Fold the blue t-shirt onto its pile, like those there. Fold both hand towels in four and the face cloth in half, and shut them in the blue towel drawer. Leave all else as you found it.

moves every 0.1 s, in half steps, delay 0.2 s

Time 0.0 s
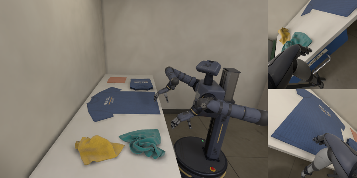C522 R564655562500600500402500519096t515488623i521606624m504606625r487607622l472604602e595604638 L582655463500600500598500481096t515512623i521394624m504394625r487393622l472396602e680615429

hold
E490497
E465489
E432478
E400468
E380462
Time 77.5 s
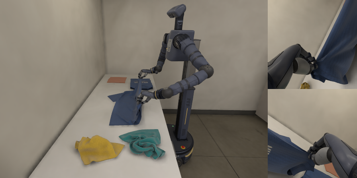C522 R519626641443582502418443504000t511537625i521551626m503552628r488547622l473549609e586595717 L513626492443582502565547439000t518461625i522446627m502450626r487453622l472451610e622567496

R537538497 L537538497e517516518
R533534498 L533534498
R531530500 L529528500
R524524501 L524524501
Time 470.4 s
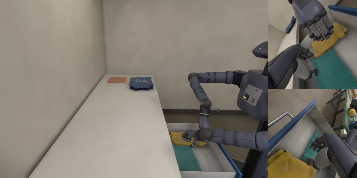C522 R616672463477596512496512401030t515524624i521569626m504570625r488570621l472572609e629598557 L592672439479597512496512401030t515475625i521430625m504431625r487430622l472428610e651595358

R468492496489500504500 L520492441491500506500
R470494496491500504500 L519496445491500504500
R472496496493500505500 L516496448491500504500
R476498499493500503500 L515498456493500503500
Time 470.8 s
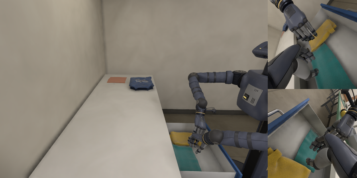C522 R609670462474596505496504400030t515524624i521569626m504570625r488570621l472572609e630598559 L597670426474597505496504400030t515475625i521430625m504431625r487430622l472428610e660592351

R486500499 L509498475
L502500490
R500500500
hold
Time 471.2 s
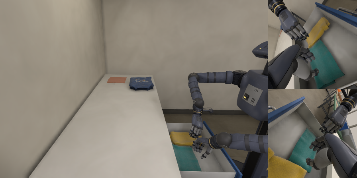C522 R604670461472596501496500400030t515524624i521569626m504570625r488570621l472572609e630599559 L599670418473596501496500400030t515475625i521430625m504431625r487430622l472428610e664591348

R500502500t500497500i500503500m500503500r500503500l500503500 L502502500t500503500i500497500m500497500r500497500l500497500
R498512498 L504512499500500502500
R497526495 L505526497t500503500
R497536493 L507536495
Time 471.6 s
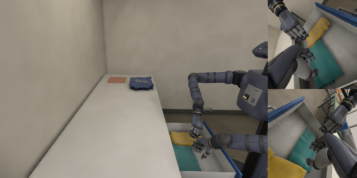C522 R604670461472596501496500400033t515523624i521571626m504571626r488571622l472573609e630599559 L599670418473596501496500400032t515477625i521429626m504429625r487429622l472427610e664591348

R495542493e499520485 L507542495
R495544493 L507544493
R497544493 L507544495
R498542498 L507542497
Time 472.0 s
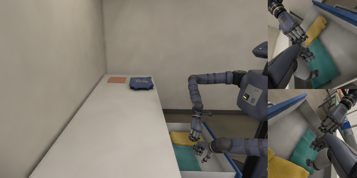C522 R603678460472596501496500400036t515521624i521572626m504573626r488573622l472574609e630604556 L600678417472596501496500400036t515478625i521428626m504428625r487427622l472425610e664595348

R500538498 L504538499
R500534498 L502534500
R500532498 L500532500
R500528500 L502526500
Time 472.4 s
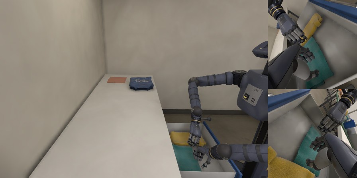C522 R603686459473596501496500400036t515521624i521572626m504573626r488573622l472574609e630608554 L602686416472596501496500400036t515478625i521428626m504428625r487427622l472425610e663598349

R500522500 L502522500
R500516500 L500516502
R502510500 L500512502
R502504500
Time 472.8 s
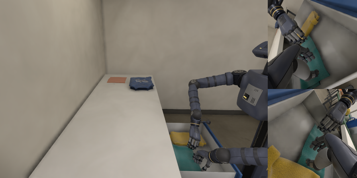C522 R603693459472596501496500400036t515521624i521572626m504573626r488573622l472574609e631613553 L602693416472596501496500400036t515478625i521428626m504428625r487427622l472425610e662602350

hold
R500500500
hold
L500500502
R498506502 L498506510
